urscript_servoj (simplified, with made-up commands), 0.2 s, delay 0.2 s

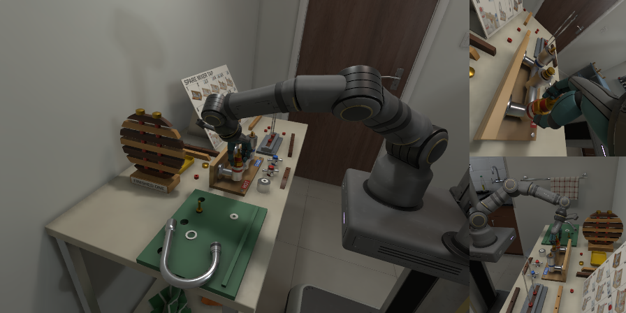R joints -45 57 -50 73 8 85 118, 504 34 95, 0 0 -100, -45 -90 0, 34, tips 13 16 104, 20 63 105, 5 63 105. Torso joints 574. Base. Camera 303 693 493, 27 -83 -49, -94 -34 6
servoj([-0.7853, 0.9863, -0.8667, 1.2796, 0.1459, 1.4784, 2.0611])
rq_move(146)
set_thumb([0.013, 0.016, 0.104])
set_index([0.020, 0.063, 0.105])
set_middle([0.005, 0.063, 0.105])
set_torso([0.574])
set_base([0.000, 0.000, 0.0000])

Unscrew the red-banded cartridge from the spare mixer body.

servoj([-0.7837, 0.9868, -0.8662, 1.2776, 0.1460, 1.4806, 2.0600])
rq_move(176)
set_thumb([0.013, 0.020, 0.104])
set_index([0.020, 0.057, 0.105])
set_middle([0.005, 0.057, 0.105])
set_base([0.000, 0.000, -0.0001])
